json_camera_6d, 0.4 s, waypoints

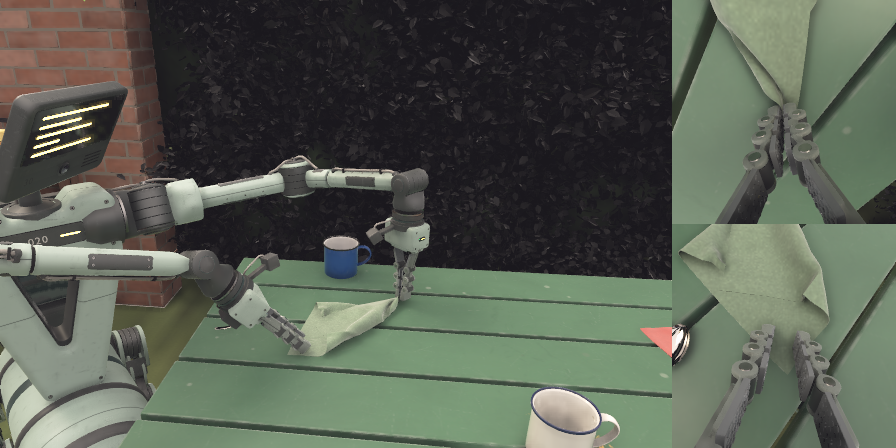R -72 212 915, 62 60 51, 38 34 -86, 22. L 146 145 1073, 0 93 36, -62 -28 73, 2. Camera 553, 1 -93 -36
{"right": {"position": [-0.072, 0.212, 0.915], "rotation": [0.689, -0.724, 0.022, 0.383, 0.338, -0.860], "gripper": 0.022}, "left": {"position": [0.146, 0.145, 1.073], "rotation": [-0.783, 0.220, -0.581, -0.621, -0.284, 0.730], "gripper": 0.002}}

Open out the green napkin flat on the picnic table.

{"right": {"position": [-0.085, 0.209, 0.933], "rotation": [0.696, -0.718, 0.015, 0.370, 0.341, -0.864], "gripper": 0.022}, "left": {"position": [0.146, 0.146, 1.073], "rotation": [-0.784, 0.220, -0.581, -0.621, -0.285, 0.730], "gripper": 0.000}}
